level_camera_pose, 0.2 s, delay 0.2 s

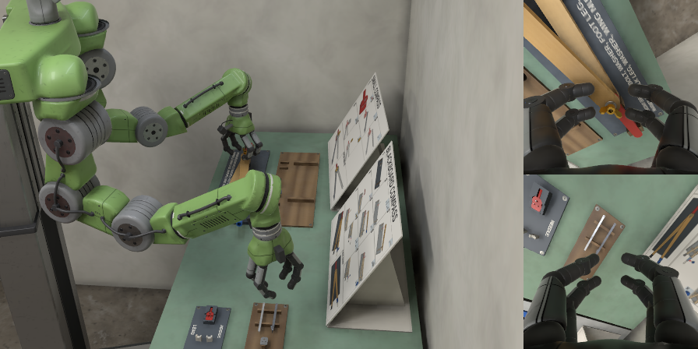R 0 912 1084, 11 99 9, 88 -14 46, 29, tips 18 -23 147, 18 22 147, -18 22 147, -18 -23 147. L -101 988 1810, 1 100 0, -73 0 68, 40, tips 18 28 131, 18 -28 131, -18 -28 131, -18 28 131. Base. Camera 1035, -2 51 86, 100 4 0
R500728521511599509588486546029t500500500i500500500m500500500r500500500 L475747703501600500427500568040t500500500i500500500m500500500r500500500 B500500500

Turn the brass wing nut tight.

Rt500500499i500501500m500501500 L479747701501600500402501482040t500501500i500500499
